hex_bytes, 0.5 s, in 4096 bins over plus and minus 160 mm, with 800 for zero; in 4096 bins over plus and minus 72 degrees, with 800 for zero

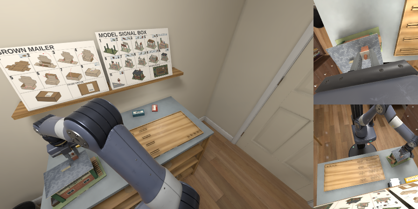R -422 569 308, 0 100 -1, 75 0 66, 24. Base. Camera 755, 0 62 79, 100 0 0

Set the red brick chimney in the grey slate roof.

8057F9803800800800B0D800800800
